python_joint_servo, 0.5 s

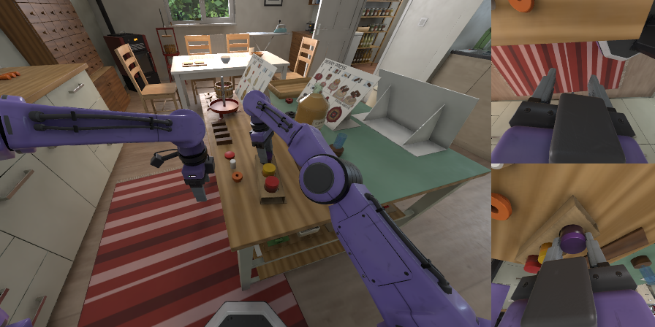R joints 107 -13 36 22 4 -125 6, 628 -86 848, -12 -23 -97, 88 -48 0, 47. L joints 151 25 39 110 -18 -78 -17, 445 129 879, 0 0 -100, -100 -4 0, 64. Torso joints 553. Base. Camera 133 0 1280, 72 0 -69, 0 -100 0
right.servo_j([1.872, -0.222, 0.636, 0.380, 0.066, -2.178, 0.111])
right.gripper.move(0.047)
left.servo_j([2.642, 0.434, 0.683, 1.918, -0.312, -1.370, -0.298])
left.gripper.move(0.064)
torso.move(0.553)
base.move(0.000, 0.000, 0.000)

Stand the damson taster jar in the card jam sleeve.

right.servo_j([1.875, -0.221, 0.636, 0.382, 0.069, -2.180, 0.113])
right.gripper.move(0.062)
